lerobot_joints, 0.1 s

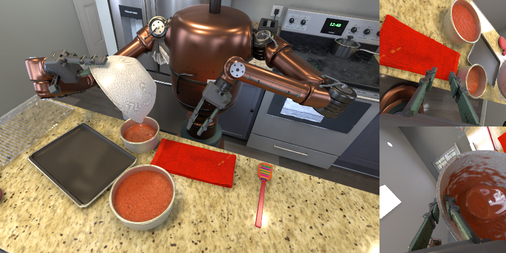R joints 34 47 -2 86 -32 77 41, 540 -230 395, -1 97 23, -30 22 -93, 18. L joints 67 59 -50 133 -112 78 93, 447 54 136, 43 -36 -83, 2 -91 41, 37. Torso joints 424. Camera 1029 175 712, -70 -18 -70, -28 96 4
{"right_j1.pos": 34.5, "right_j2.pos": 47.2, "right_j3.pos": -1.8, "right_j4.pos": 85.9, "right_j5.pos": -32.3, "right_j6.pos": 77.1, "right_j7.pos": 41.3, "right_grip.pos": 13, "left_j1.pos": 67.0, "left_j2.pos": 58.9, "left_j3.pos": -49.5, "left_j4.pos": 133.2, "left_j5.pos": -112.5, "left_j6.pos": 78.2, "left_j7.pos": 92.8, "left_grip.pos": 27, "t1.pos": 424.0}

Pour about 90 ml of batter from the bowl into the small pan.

{"right_j1.pos": 34.4, "right_j2.pos": 50.2, "right_j3.pos": -1.8, "right_j4.pos": 92.9, "right_j5.pos": -37.1, "right_j6.pos": 74.8, "right_j7.pos": 40.7, "right_grip.pos": 0, "left_j1.pos": 67.0, "left_j2.pos": 58.9, "left_j3.pos": -49.5, "left_j4.pos": 133.2, "left_j5.pos": -112.5, "left_j6.pos": 78.1, "left_j7.pos": 92.8, "left_grip.pos": 27, "t1.pos": 424.0}
